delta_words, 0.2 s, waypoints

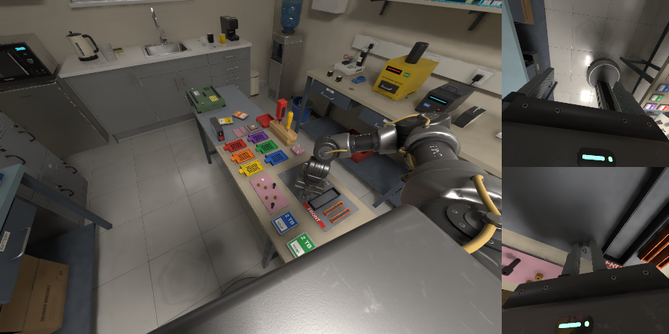R 245 679 394, 0 100 0, 92 0 -38, 20. L -549 264 155, 0 100 0, 92 0 39, 110. Base. Camera 702, 0 77 64, 100 0 0

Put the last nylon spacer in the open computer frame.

R left 1 up 14 away 1 tipaway 0 open 6 L right 0 B500500500
